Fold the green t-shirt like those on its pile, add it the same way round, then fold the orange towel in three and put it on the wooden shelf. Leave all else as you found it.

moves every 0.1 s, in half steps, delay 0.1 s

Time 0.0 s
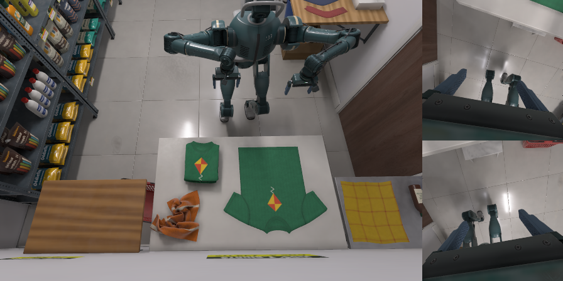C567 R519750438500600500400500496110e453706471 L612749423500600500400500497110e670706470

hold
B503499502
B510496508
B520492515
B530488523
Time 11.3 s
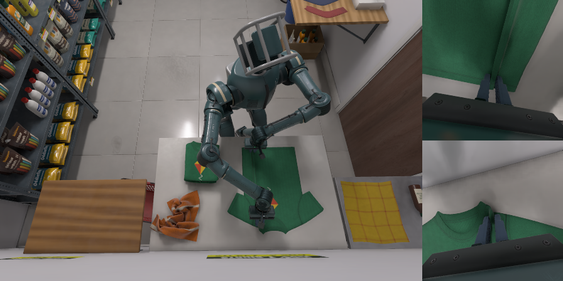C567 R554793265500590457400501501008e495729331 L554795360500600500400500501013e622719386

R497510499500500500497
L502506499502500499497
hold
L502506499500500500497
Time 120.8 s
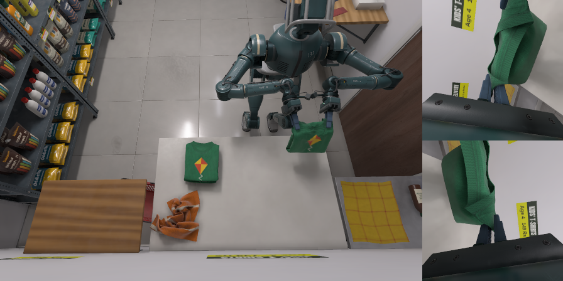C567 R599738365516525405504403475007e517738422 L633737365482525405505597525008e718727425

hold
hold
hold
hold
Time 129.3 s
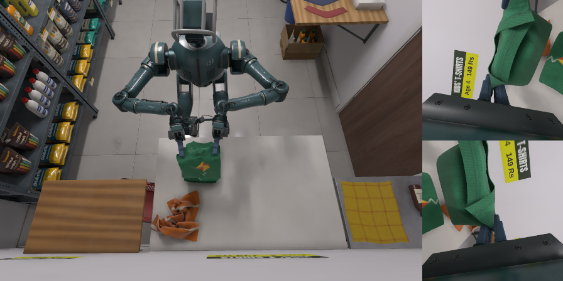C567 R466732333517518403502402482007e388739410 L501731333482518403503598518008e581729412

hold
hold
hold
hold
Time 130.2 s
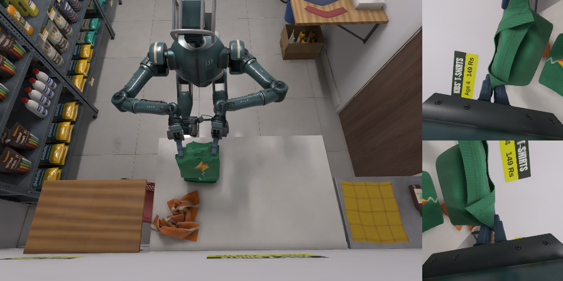C567 R465732333517518403503402482007e387739410 L500731333482518403503598517008e580729412

hold
hold
R500504496 L500504496
R500510488 L500510488
R500518484 L499518482
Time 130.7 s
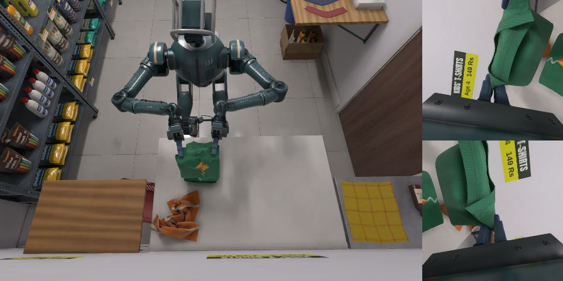C567 R465732332517518403503402482007e387739410 L500732333482518403503598517008e580729412

R499522482 L498522480
R500528484498500501500 L498526485
R500532488 L499532489
R501536497503500501500 L501536497502500499500
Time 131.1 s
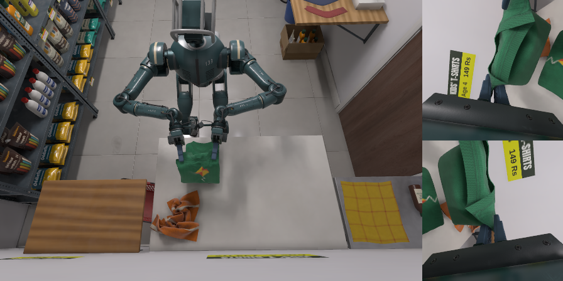C567 R465738328517517403503402483007e388742410 L500737329482518403503598518008e579732411

R499538505504500500500 L501538506504500500500
R500534512504500500500 L500534512504500500500
R500530516505500501500 L500532516504500500500
R501526522 L501526522503500498500
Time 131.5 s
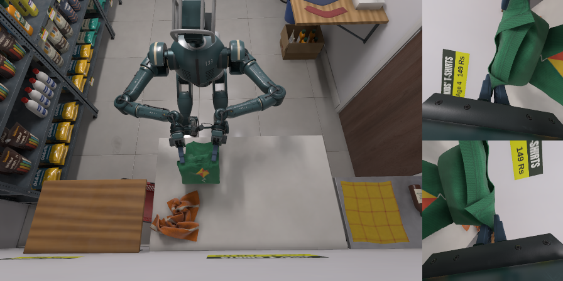C567 R465746330517520404503402480007e388746410 L499745330482521404504598520008e579736411

R501522530503500501500 L501520530503500498500
R499518535 L501518534e507500505
R500518537503500501500 L500518537503500501500
R502518536503500501500e490498506 L502518536504500500500
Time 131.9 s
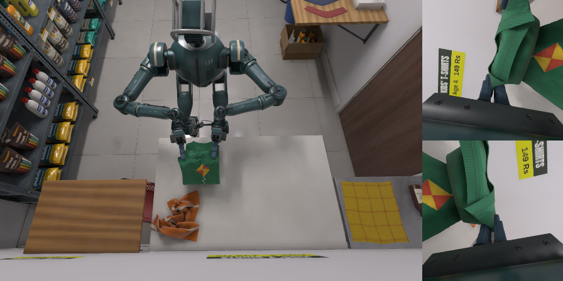C567 R465750337517522404504403478007e386748412 L500750337482523404504597522008e581737412

R501520534503500501500e496502505 L503522533
R501522530e494510506 L501524530
R500528528 L500526528
R501530527 L500528528
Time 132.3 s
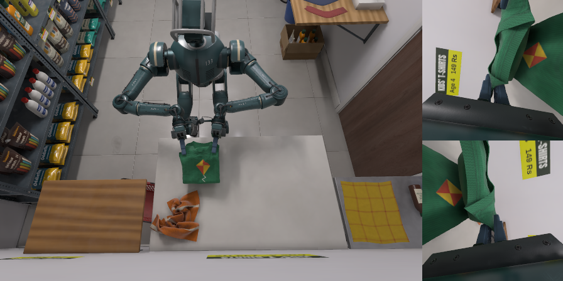C567 R465755344517524404504403477007e384749413 L500754344482524405504597524008e583739413

R500528525 L500530525
R500530525 L499530523
R501532522 L499532523
R501532522 L501530522
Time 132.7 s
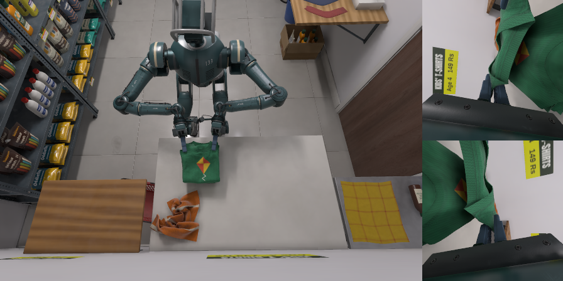C567 R465762350517524404504403476007e383753414 L500761350482524405504597524008e584743414

R500532521 L502532520
R499532519497502499500 L499532519497500499500
R500532516 L499534519496500500500
R502532515497500499500 L500532516
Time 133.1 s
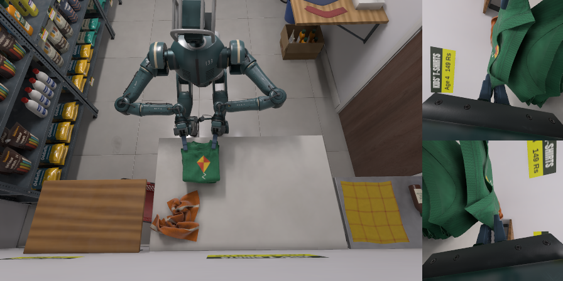C567 R465769354516523404504403478007e382758416 L500768355483523404504597522008e584748415

R501528513 L501526513498500501500e501512502
R499522510 L500520509498500501500e498510501
R501514506498500501500 L501514506e501508502
Le498504501
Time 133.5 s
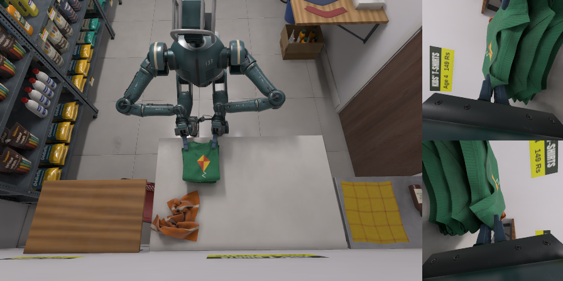C567 R465774357516521404504402479007e382762417 L500774357482521404504598521008e584751415

R500502500 L500502500
hold
hold
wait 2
R501502502499500498500 L501504502497500499500
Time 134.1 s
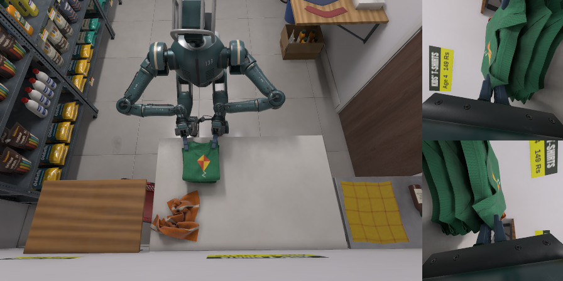C567 R465775357516521404504402480007e382763418 L500774357482521404504598521008e584752415

R502506503 L502506503
R503508505497498499500 L503508505498500501500
R503510505497498499500 L502508503497500502500
R500500500500500500500 L499498498500500500500
